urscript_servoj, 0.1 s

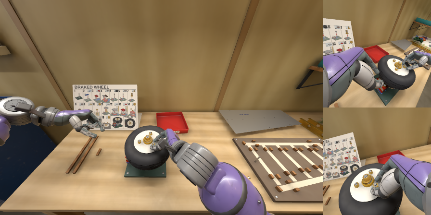R joints 44 21 -43 136 5 -84 91, 441 29 994, 24 68 -69, 94 -33 0, 9, tips 15 30 124, 15 64 125, 6 44 74, -10 41 66. L joints 64 74 -40 97 128 -62 -4, 454 247 1046, -32 -67 -67, -90 43 0, 9, tips 15 -30 125, 15 -64 125, 6 -44 74, -10 -40 66. Torso joints 454. Base. Head 0 34. Camera 165 0 1358, 83 0 -56, 0 -100 0
servoj([0.7715, 0.3702, -0.7507, 2.3717, 0.0942, -1.4612, 1.5922]) # right
rq_move(231) # right
set_thumb([0.015, 0.030, 0.124]) # right
set_index([0.015, 0.064, 0.125]) # right
set_middle([0.006, 0.044, 0.074]) # right
set_ring([-0.010, 0.041, 0.066]) # right
servoj([1.1098, 1.2887, -0.6900, 1.6856, 2.2416, -1.0780, -0.0624]) # left
rq_move(231) # left
set_thumb([0.015, -0.030, 0.125]) # left
set_index([0.015, -0.064, 0.125]) # left
set_middle([0.006, -0.044, 0.074]) # left
set_ring([-0.010, -0.040, 0.066]) # left
set_torso([0.454])
set_base([0.000, 0.000, 0.0000])
set_head([0.0012, 0.6004])

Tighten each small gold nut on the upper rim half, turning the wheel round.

servoj([0.7631, 0.3884, -0.7568, 2.3660, 0.0990, -1.4334, 1.5965]) # right
set_thumb([0.015, 0.029, 0.124]) # right
set_middle([0.006, 0.043, 0.073]) # right
servoj([1.1093, 1.2868, -0.6909, 1.6830, 2.2408, -1.0787, -0.0634]) # left
set_thumb([0.014, -0.029, 0.124]) # left
set_base([0.000, 0.000, -0.0001])
